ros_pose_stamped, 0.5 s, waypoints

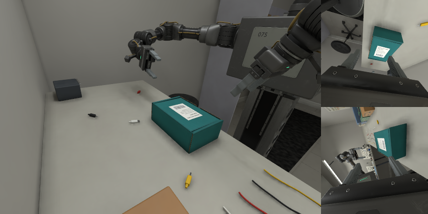R 494 -312 1001, 1 96 -29, -1 -29 -96, 80. L 437 68 1021, 0 -50 -87, 100 -1 0, 80. Base. Camera 873 250 1159, -53 -71 -47, -82 57 6
right_pose: {position: {x: 0.4941, y: -0.3117, z: 1.0006}, orientation: {x: -0.803, y: 0.004, z: -0.001, w: 0.595}}
right_gripper: {position: 0.0803}
left_pose: {position: {x: 0.4367, y: 0.0684, z: 1.0212}, orientation: {x: 0.685, y: 0.681, z: -0.184, w: 0.183}}
left_gripper: {position: 0.0797}
base: {forward: 0.0000, left: 0.0000, turn_left: 0.000}

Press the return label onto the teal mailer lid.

right_pose: {position: {x: 0.4944, y: -0.3125, z: 0.9999}, orientation: {x: -0.803, y: 0.004, z: -0.001, w: 0.596}}
left_pose: {position: {x: 0.4353, y: 0.0716, z: 1.0231}, orientation: {x: 0.686, y: 0.680, z: -0.185, w: 0.179}}
base: {forward: 0.0001, left: 0.0000, turn_left: 0.000}
